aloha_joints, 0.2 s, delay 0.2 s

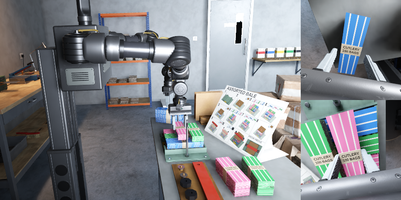R joints 88 -1 -119 86 -61 -1 86, 486 -24 107, 0 0 -100, -100 -3 0, 50. L joints 94 44 -123 106 -60 -6 -54, 472 337 131, 0 0 -100, -41 -91 0, 67. Torso joints 910. Base. Camera 308 -1191 583, 3 96 -27, 100 -4 -3
[1.635, 0.763, -2.155, 1.851, -1.041, -0.100, -0.945, 0.61, 1.531, -0.021, -2.074, 1.502, -1.071, -0.011, 1.506, 0.45, 0.910, 0.000, 0.000, 0.000]

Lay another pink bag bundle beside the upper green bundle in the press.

[1.584, 0.761, -2.153, 1.813, -1.002, -0.119, -0.944, 0.61, 1.515, -0.014, -2.076, 1.489, -1.056, -0.016, 1.496, 0.42, 0.910, 0.000, 0.000, 0.000]
